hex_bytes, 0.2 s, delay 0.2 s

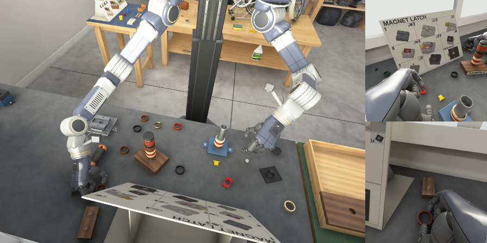R -248 699 277, 49 86 -14, -29 1 -96, 18, tips 17 23 107, 17 69 108, 6 44 65, -10 41 58, -21 40 52. L 234 569 400, -48 86 20, 37 0 93, 26, tips 17 -18 106, 16 -75 108, 6 -43 74, -10 -40 66, -21 -39 60. Base. Camera 703, 4 76 65, 100 -5 0

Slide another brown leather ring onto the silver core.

8B77FF6CB80F7FF7EAF7780080080080080080080080D7F97F580D7F07FA8117F17F57FF801800800800BCC800800800800800800800800800800800800800800800800800800
